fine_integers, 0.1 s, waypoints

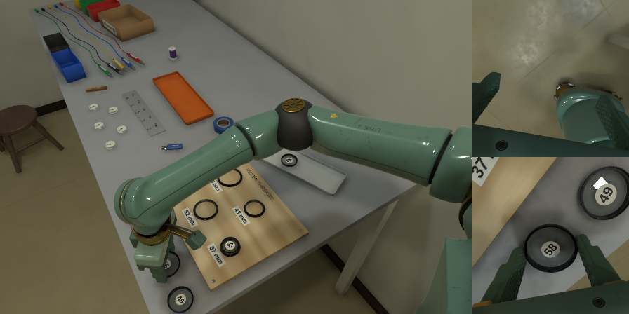R 586 -91 23, 1 0 -100, -31 95 0, 59. L 483 377 70, 0 0 -100, 0 -100 0, 110. Camera 319 141 658, 28 -64 -72, -92 -39 -2
58623,-9130,2286,-4842,30978,-7,5901,48302,37668,7040,-31413,-25,57,11000

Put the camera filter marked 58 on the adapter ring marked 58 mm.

58555,-10104,4086,-7863,30373,-60,5461,48288,37748,7062,-31416,-19,5,11000
